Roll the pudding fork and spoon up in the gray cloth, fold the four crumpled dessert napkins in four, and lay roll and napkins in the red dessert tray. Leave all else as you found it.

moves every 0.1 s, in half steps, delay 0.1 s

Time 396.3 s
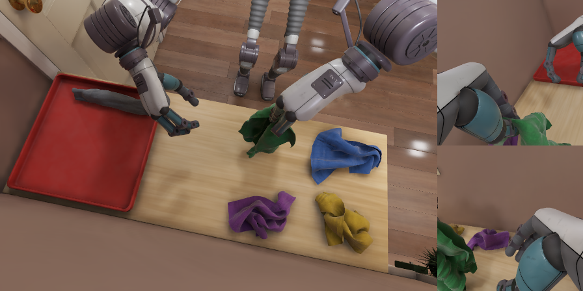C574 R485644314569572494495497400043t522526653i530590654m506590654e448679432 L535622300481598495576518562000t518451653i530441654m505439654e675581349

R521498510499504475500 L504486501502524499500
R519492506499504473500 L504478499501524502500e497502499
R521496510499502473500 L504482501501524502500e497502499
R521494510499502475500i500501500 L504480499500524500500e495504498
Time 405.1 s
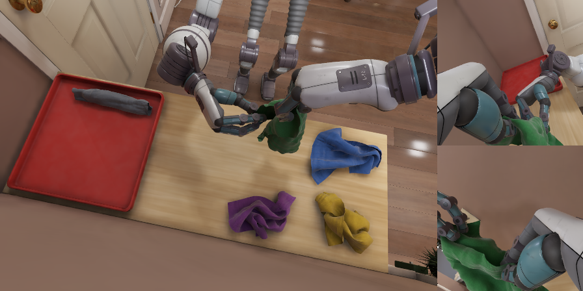C574 R526637308599509486486501401000t521548653i530562655m505559653e488702434 L537608300482598507598517507000t517451653i530442653m505438655e668587346

hold
hold
hold
R496496499499502504500 L500500500500496500500
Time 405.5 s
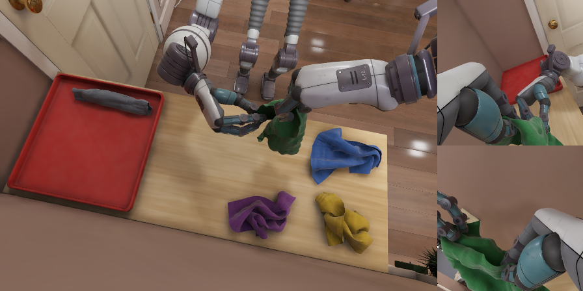C574 R526637308599509486486501401000t521548653i530562655m505559653e488702434 L537608300482598507598517507000t517451653i530442653m505438655e668587346

R491494499499502509500 L498502501501492502500
R487490500500502513500 L498504501503488501500
R485490501501502515500 L498504501503486501500
R485488499502502516500 L497504499501484502500
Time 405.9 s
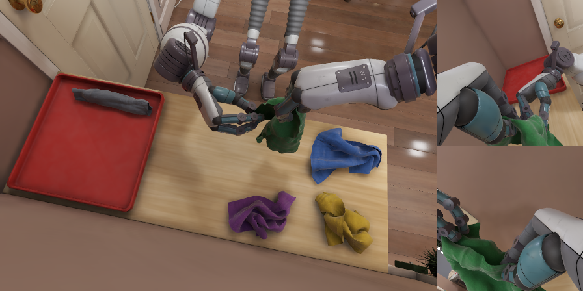C574 R524636308598515485485499401000t521548653i530562655m505559653e485701433 L537609300481598508598518513000t517451653i530442653m505438655e669587346

R483488500501502519500 L496504501501484504500
R483484500499502522500 L496506501503482503500
R482484502499502522500 L496506501503480503500e515488507
R481484501502502523500 L497508499503478503500
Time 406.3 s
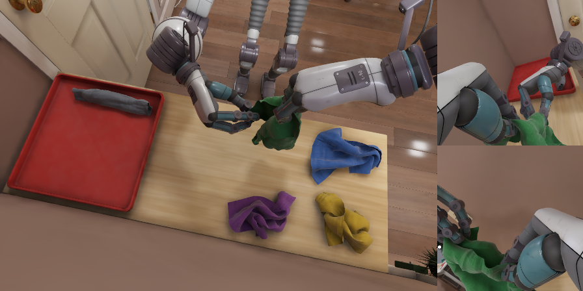C574 R521634308595528484484497401000t521548653i530562655m505559653e477697430 L536610300479597507595519525000t517451653i530442654m505438655e672586348

R478484499503502525500 L496506499503476503500
R478480499501502525500 L496508499503474503500
R477482502501502527500 L496508501503474503500
R477482502501504527500 L496508501503474503500
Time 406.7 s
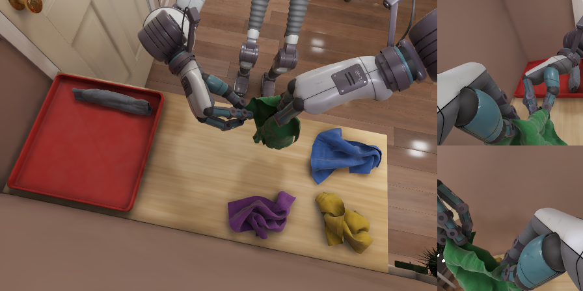C574 R516631308589543482483496402000t521548653i530562655m505559653e468691427 L535611300476597505589520541000t518451653i530442654m505439655e675583349

R477480500500504528500 L496506499503474503500e509476507
R478482499500502528500 L496508499503474503500
R476480498500502530500e459458477 L496508499503472503500
R477484500502504529500 L496514501503472503500
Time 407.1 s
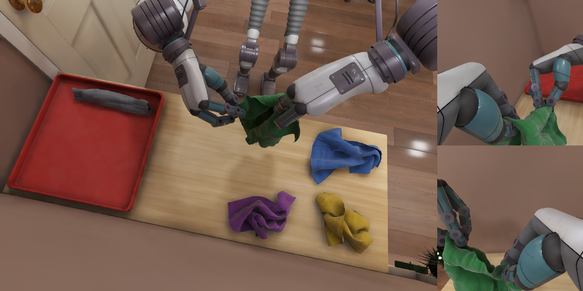C574 R511628308578559480481492402000t520549653i530562655m505559653e459683424 L534612300473596503579521557000t518451653i530441654m505439655e676579350

R478480499502504529500 L494508500503472503500
R478478499501502527500 L494506500503474503500
R479482501501502527500 L494506502503474503500e496486501
R477484500501504527500 L496508501503474503500
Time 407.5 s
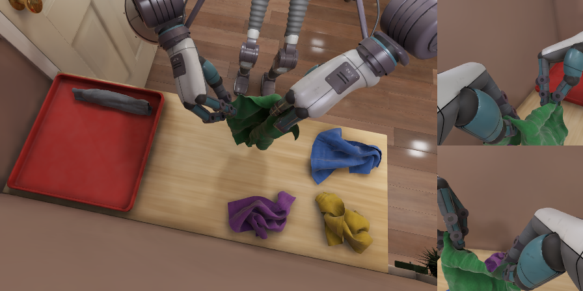C574 R506625308564574480481490402000t520549653i530562655m505559653e451675419 L533614300470595501567520571000t518451654i530441654m505439655e677578351

R479482501501504527500 L496508499503474503500
R480484499501502527500 L496508499503474503500
R483484500501502525500 L496508499503476503500
R482486498501502525500 L496506501503476503500
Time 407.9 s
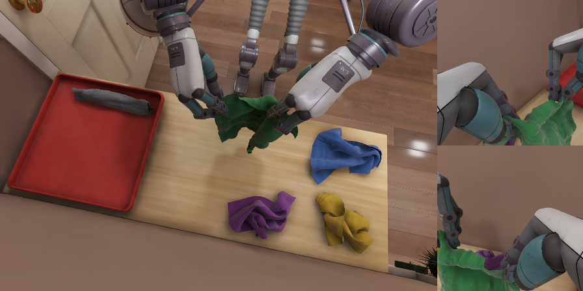C574 R501622308549585479481487403000t520549653i530562655m506559653e445666415 L532616300468595498553520583000t518451654i530441654m505439655e676576350

R483486500500502523500 L496508501503478503500
R485488499501502521500 L494506502503480501500
R485488501501502519500 L496506499503482501500e483490495
R487490500501502519500 L496504501503482501500
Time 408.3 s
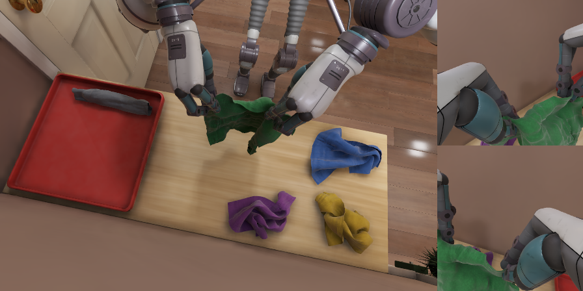C574 R497620307535591479482484403000t520549653i530562655m506559653e441659412 L531617300466594495540519590000t518451654i530441654m505439654e674577349

R487490500500502517500 L498504501501484502500
R489492500501502515500 L498504501501486502500
R491492499500502511500 L497504499503488501500
R496496499500500506500
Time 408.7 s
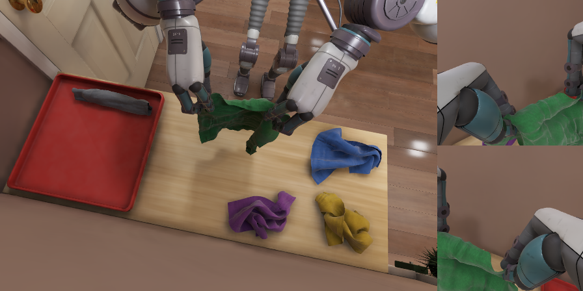C574 R494618307524595478482483403000t520549653i530562655m505559653e438654411 L530618300465594493529518594000t518451654i530441654m505439654e671576349

R498500501 L498502501
hold
hold
hold
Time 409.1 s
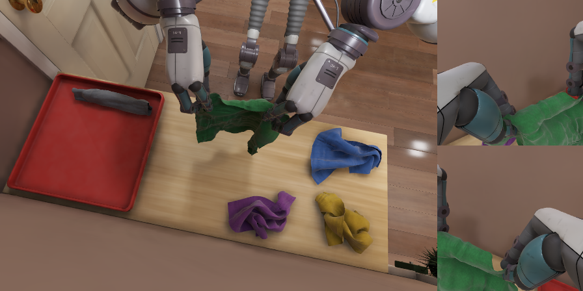C574 R494618307523595479482482403000t520549653i530562655m505559653e438653410 L530618300466594493528517595000t518451654i530441654m505439654e670576348

hold
hold
hold
hold
R502500499501502502500 L500504500501500502500
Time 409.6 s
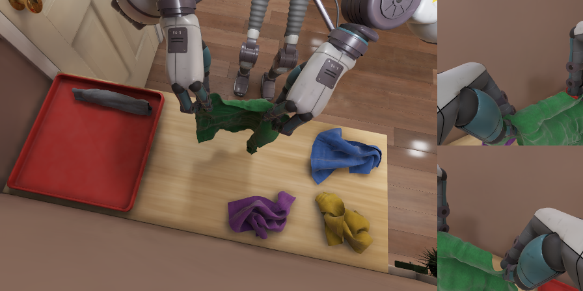C574 R494618307523595479482482403000t520549653i530562655m505559653e438653410 L530618300466594493528517594000t518451654i530441654m505439654e670576348

R504498499499502504500 L500508500502500506500
R508496497498502507500 L500510500503500509500
R508494499498500507500 L499510498506498511500
R510494498499502509500 L499512498507498512500
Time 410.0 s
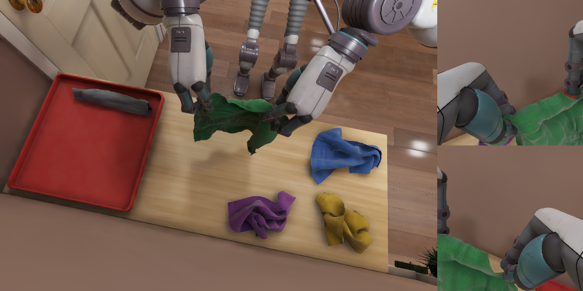C574 R494618307519596478482481403000t520550653i530562655m505559653e438652409 L530619300462592495527517595000t518451654i530441654m505439654e672578348

R508494497499502509500 L499516498507500514500
R509496497500502511500 L500518500506500515500
R510494498500502511500 L499518498506500517500
R512492498498504511500 L497518499506500517500
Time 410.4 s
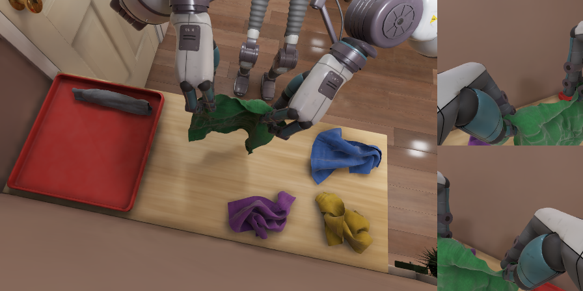C574 R496617307513597477482480404000t520550653i530562655m505559653e439650407 L529622300453588498525515596000t518451654i530441654m505439655e674584349

R512494498498504511500 L499520498509500518500e517530506
R513494495498502511500 L497522499509498518500
R513492495498502513500 L497522499509498520500
R514494497498504513500 L496522499509500520500
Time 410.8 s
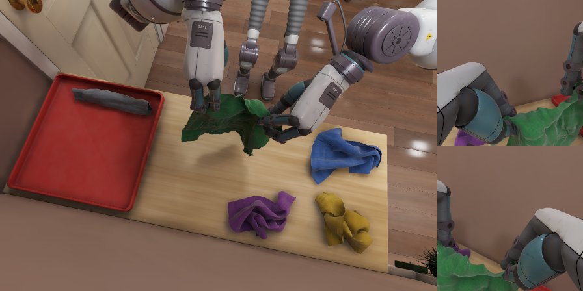C574 R498615306505597475482477405000t520550653i530562655m505559653e439648404 L528626300443582503523513596000t518451654i530441654m505439655e678590350

R514492497498504513500 L499524498509500520500
R514492497498504513500 L499524498508500521500
R514492497498502513500 L497524499508498523500
R512492498498504513500 L497524499510500522500
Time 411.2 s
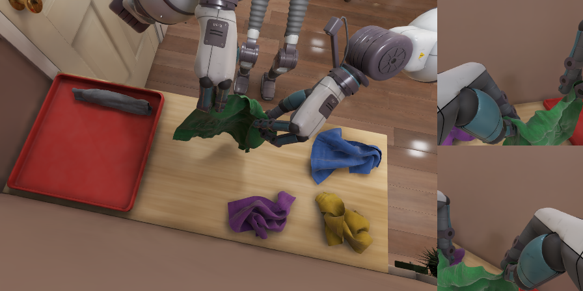C574 R500613305495597474481474405000t520550653i530562655m505559653e441645400 L527630300432573508522510597000t518451654i530441654m505439655e681599352

R511494496498504513500 L496524499509500520500
R511494496498504513500t506534484 L497522499509500520500e510536509
R513494495498502513500 L498524501509498520500
R514494497498502513500 L497522499507498519500
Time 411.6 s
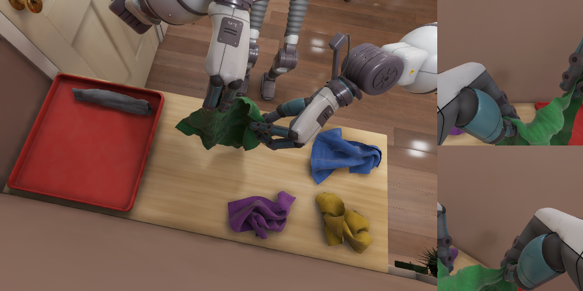C574 R502612305485595474481471406000t520550653i530562655m505559653e443642396 L526635300423562512521506598000t518451654i530441654m505439655e683608353

R514492497498502513500 L496520499507500519500
R512494498500504511500 L497520499509500518500
R509494497500504511500 L498522501508500516500
R509496497499502509500 L498520501508498516500
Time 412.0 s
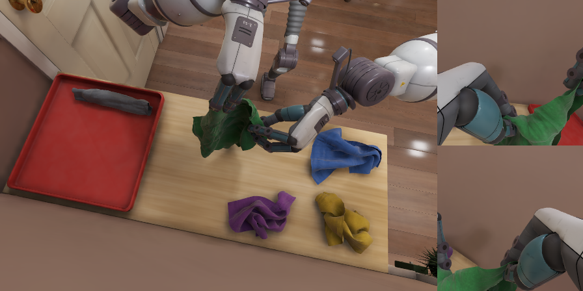C574 R504611304477594473482469407000t520550653i530562655m505559653e445639392 L525638300416552515520503598000t518451654i530441654m505439655e684616355

R509496497499502509500 L497516499506498515500
R508496499499502509500 L497516499505500513500
R508494499499502509500 L496514501505500513500
R508498497498502507500 L498512501506500511500
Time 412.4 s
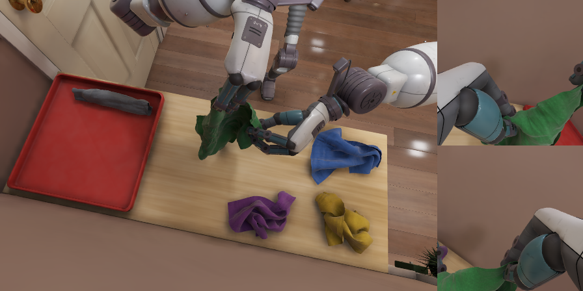C574 R506610304470592473483467407000t520550653i530562655m505559653e446637390 L525641300411543517520502598000t518451654i530441654m505439655e685623358

R506498498498502505500 L498510501505500509500
R502500499499500504500 L499506498502500506500
hold
R500498500
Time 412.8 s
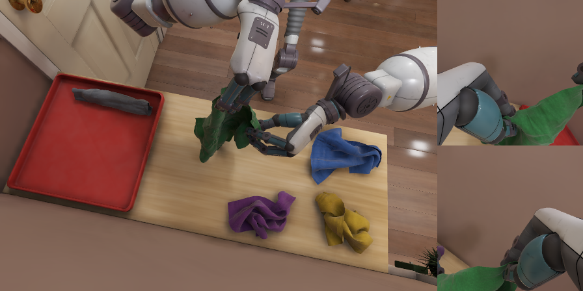C574 R507610303467590472483466408000t520550653i530562655m505559653e447636388 L524643300409538518519500598000t518451654i530441654m505439655e684628359

L500498500
hold
hold
hold
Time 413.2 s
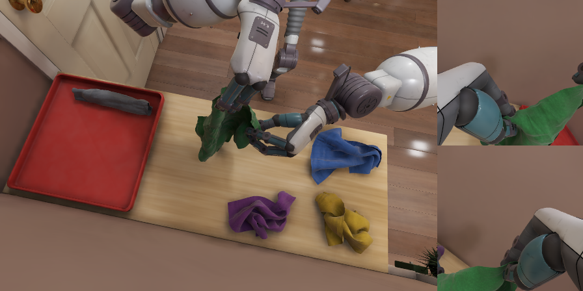C574 R507609303467590472483466408000t520550653i530562655m505559653e447635388 L524643300409538518519500598000t518451654i530441654m505439655e684628359

hold
hold
hold
Lt507466485i498519491m502510494
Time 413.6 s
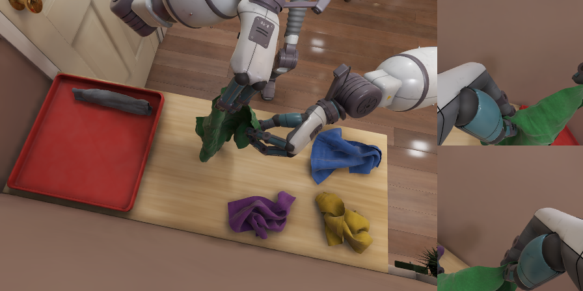C574 R507609303467590472483466408000t520550653i530562655m505559653e447635388 L524643300409538518519500598000t518451654i530441654m505439655e684628359

Lt505483493i499502499m501499498
Lt504508499i501483501m500488498
Lt504517500i501478501m499482500
Lt504522501i500473500m499477500
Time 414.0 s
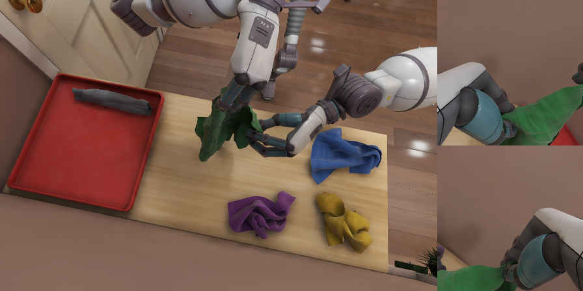C574 R507609303467590472483466408000t520550653i530562655m505559653e447635388 L524643300409538518519500598000t519452652i530434655m506432653e684628359

Lt501517501i499482500m500484501
Lt500506500i499492500m500492500
hold
Li500501500
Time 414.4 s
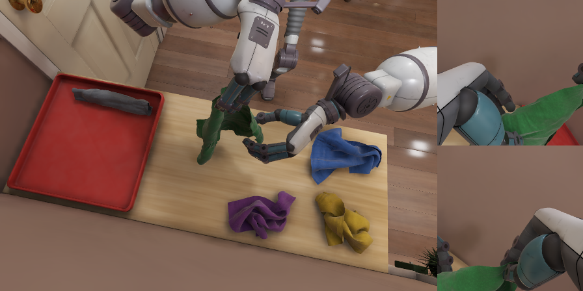C574 R507609303467590472483466408000t520550653i530562655m505559653e447635388 L524643300409538518519500598038t522471653i530413654m506413654e684628359

hold
hold
hold
hold
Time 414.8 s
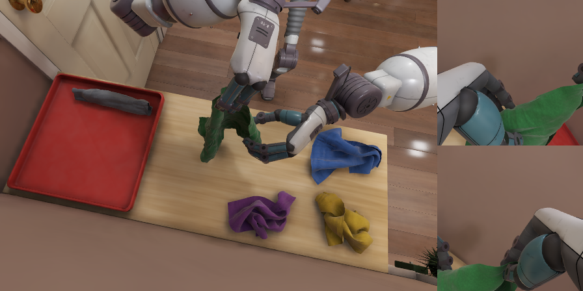C574 R507609303467590472483466408000t520550653i530562655m505559653e447635388 L524643300409538518519500598037t522471653i530413654m506413654e684628359

hold
hold
hold
hold
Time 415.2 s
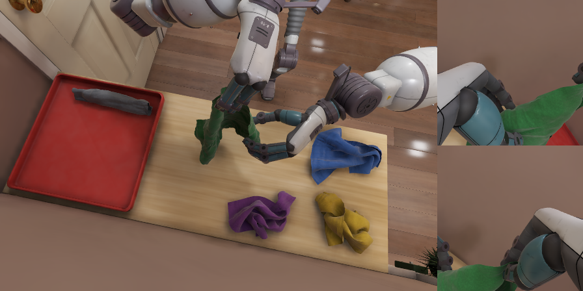C574 R507609303467590472483466408000t520550653i530562655m505559653e447635388 L524643300409538518519500598037t522471653i530414654m506413654e684628359

hold
hold
hold
hold
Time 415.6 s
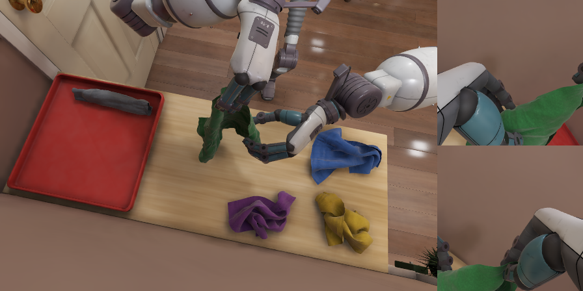C574 R507609303467590472483466408000t520550653i530562655m505559653e447635388 L524643300409538518519500598037t522471653i530414654m506413654e684628359

hold
L503502503501500502500t500501500i500499500
L508506505501500504500t500502500i500498500m500498500
L515508507500500506500
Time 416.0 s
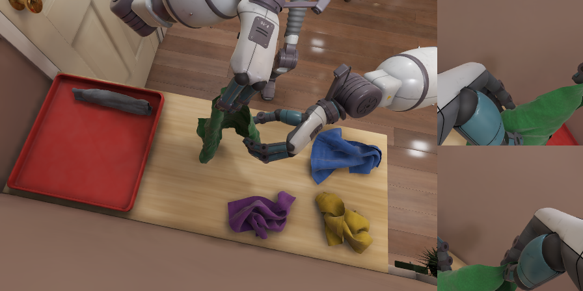C574 R507609303467590472483466408000t520550653i530562655m505559653e447635388 L525643300409537518519500598037t522471653i530413654m506413654e685628359

R500500500 L515510507501500508500
L515512507503500508500t500501500i500499500m500499500
L513514506503500508500
L510516503501500508500
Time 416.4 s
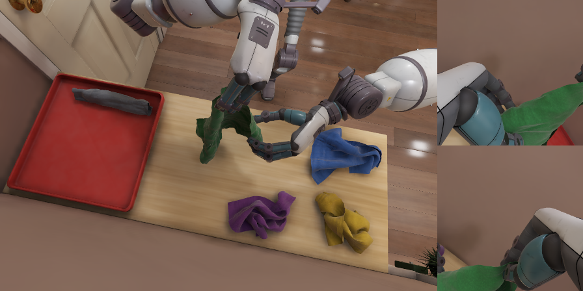C574 R507609303467590472483466408000t520550653i530562655m505559653e447635388 L528645301407532518519500598041t522473653i530411655m506411654e687632362

L507520502501500508500e505522513
L507526502502500510500e503524514
L506528500502500510500e502530516
L504534501503500509500
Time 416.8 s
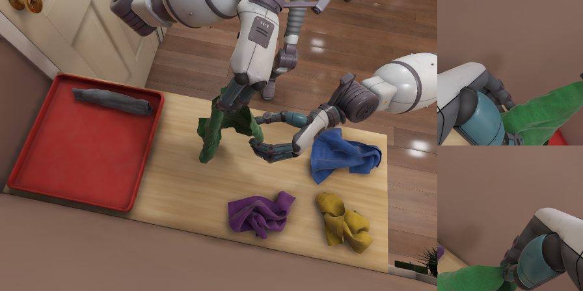C574 R506609303467590472483466408000t520550653i530562655m505559653e447635388 L529649302405527519519500598041t522473653i530411655m506411654e689636365

L504532499502500510500
L504532501501500508500
L504530501501500508500
L504522499503500508500
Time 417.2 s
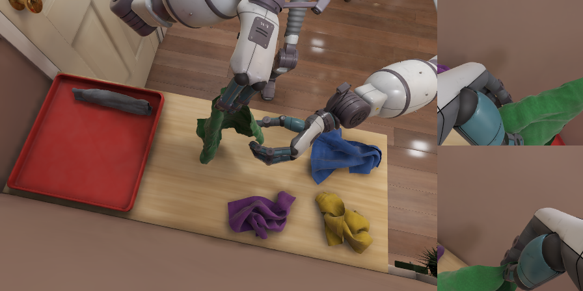C574 R507609303467590473483466408000t520550653i530562655m505559653e447635388 L530655302404521519520501598041t522473653i530411655m506411654e688643368

L502520499
hold
hold
L500500500
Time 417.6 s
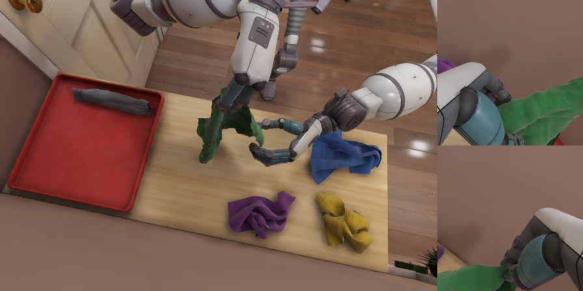C574 R507609303467590472483466408000t520550653i530562655m505559653e447635388 L530658302404518519520500598041t522473653i530411655m506411654e688646370

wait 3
Lt500496500i500503500m500503500
Lt500495500i500505500m500504500
Lt500495500m500504500
Lt500496500i500505500m500504500
Lt500496500i500505500m500504500
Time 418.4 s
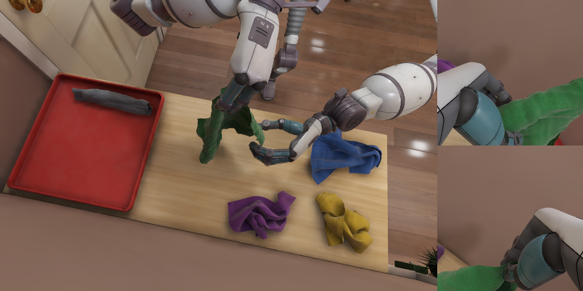C574 R507609303467590472483466408000t520550653i530562655m505559653e447635388 L530658302404518519520500598033t522468653i530415655m506414654e688646370

Lt500496500i500505500m500504500
Lt500496500i500505500m500504500
Lt500496500i500505500m500504500
Lt499496500i500505500m500504500
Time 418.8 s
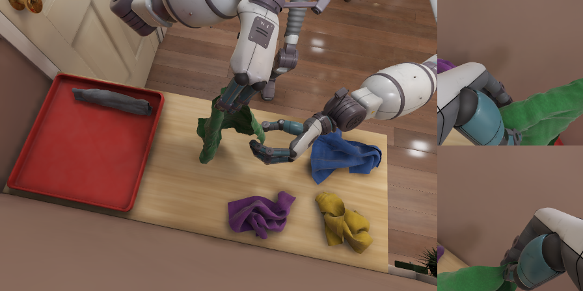C574 R507609303467590472483466408000t520550653i530562655m505559653e447635388 L530658302404518519520500598024t522464653i530421655m506419654e688646370

Lt499496500i500505500m500505500
Lt500496500i500505500m500505500
Lt500495500i500505500m500505500
Lt500495500i500505500m500505500
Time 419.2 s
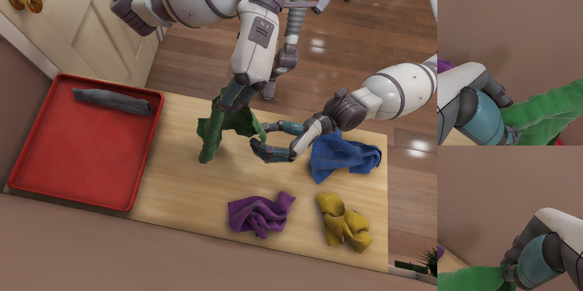C574 R507609303467590472483466408000t520550653i530562655m505559653e447635388 L530658302404518519520500598013t521459653i530427655m506425654e688646370

Lt500495500i500506500m500505500
Lt500495500i500506500m500505500
Lt500495500i500506500m500505500
Lt500495500i500506499m500505500
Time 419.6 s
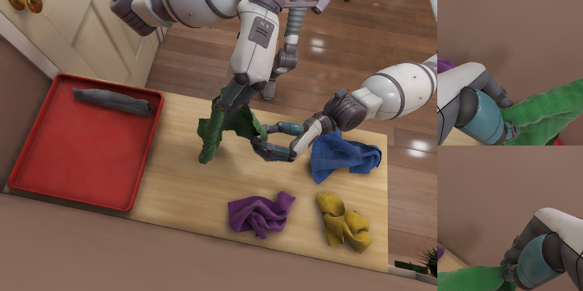C574 R507609303467590472483466408000t520550653i530562655m505559653e447635388 L530658302404518519520500598002t522454653i530433655m506431654e688646370

Lt500495500m500505500
Lt500493499m500505500
Lt500495499m500501500
Lt502483494i499512496m500503498
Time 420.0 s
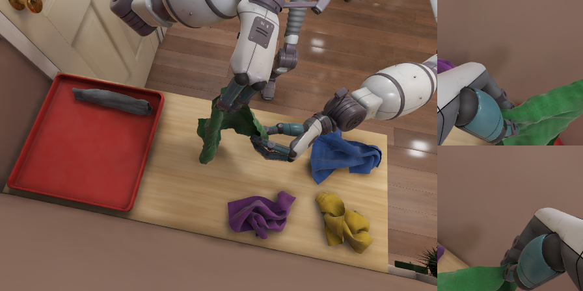C574 R507609303467590472483466408000t520550653i530562655m505559653e447635388 L530658302404518519520500598000t521452654i530435655m506437655e688646370

Lt504470488i498521491m501507495
Lt505462482i498527487m501511494
Li496526488
Li492521490
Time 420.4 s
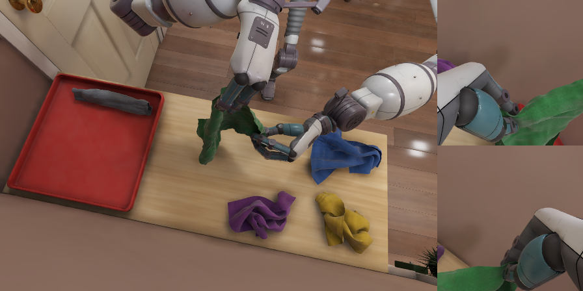C574 R507609303467590472483466408000t520550653i530562655m505559653e447635388 L530658302404518519520500598000t521447653i534439654m506438653e688646370

Li496523489
Li497525488
hold
hold
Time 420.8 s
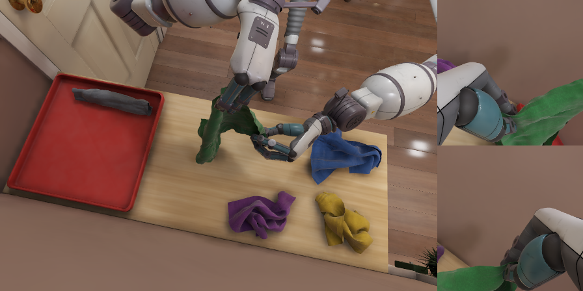C574 R507609303467590472483466408000t520550653i530562655m505559653e447635388 L530658302404518519520500598000t519448653i530437655m506438653e688646370

hold
hold
hold
hold
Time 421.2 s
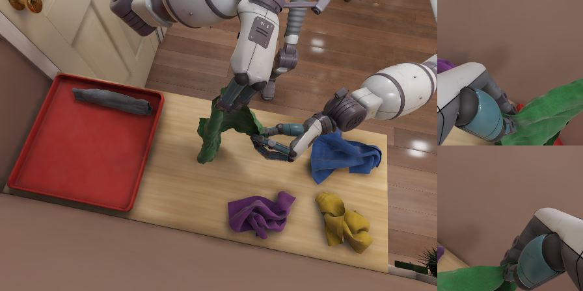C574 R507609303467590472483466408000t520550653i530562655m505559653e447635388 L530658302404518519520500598000t519448653i530437655m506438653e688646370

hold
hold
hold
hold
R496502501501500497500 L500494500499498498500
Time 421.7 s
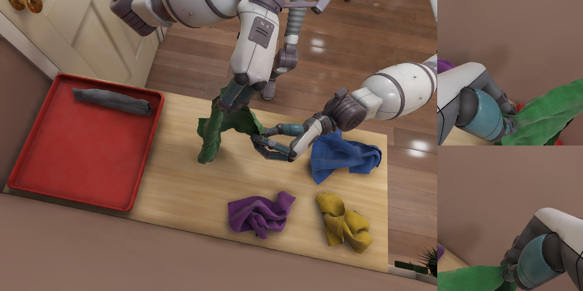C574 R507609303467590472483466408000t520550653i530562655m505559653e447635388 L530658302404518519520500598000t519448653i530437655m506438653e688646370

R492502501 L499488498497498492500
R487504500501500497500 L497484499494500489500
R485504501501498496500 L497480499493500488500
R484506502 L497482499494498485500
